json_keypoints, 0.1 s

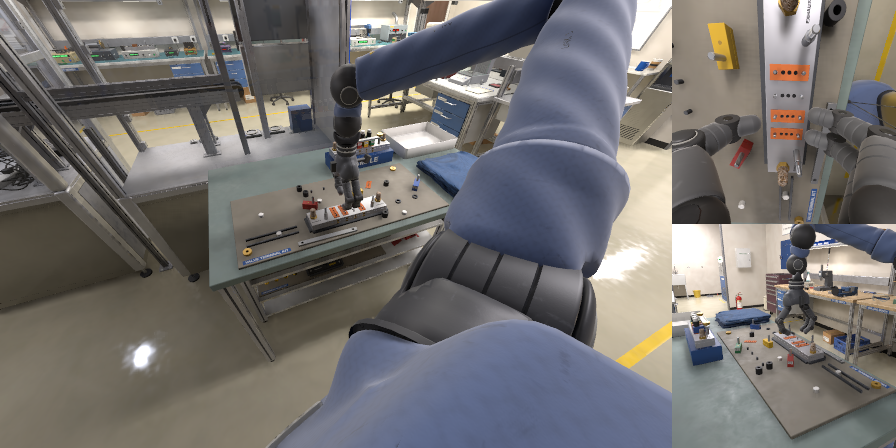R 513 -565 84, 0 0 -100, -88 47 0, 55, tips 0 -40 163, 15 38 164, -15 38 164. Base. Head -48 44. Camera 109 -69 586, 48 -53 -70, -74 -67 0
{"arm": {"points": [512.9, -564.5, 204.3, 546.5, -582.3, 84.4, 480.0, -547.0, 84.1], "thumb": [0.0, -39.7, 162.7], "index": [15.2, 38.0, 164.5], "middle": [-15.2, 38.1, 164.5]}, "base": [0.0, 0.0, 0.000], "head": [-0.839, 0.766]}

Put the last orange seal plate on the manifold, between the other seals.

{"arm": {"points": [521.8, -606.1, 221.1, 553.2, -626.7, 101.2, 491.0, -585.6, 101.0], "thumb": [0.0, -38.8, 162.7], "index": [15.2, 38.3, 165.0], "middle": [-15.2, 38.3, 165.0]}, "base": [-0.1, 0.0, 0.000], "head": [-0.838, 0.766]}
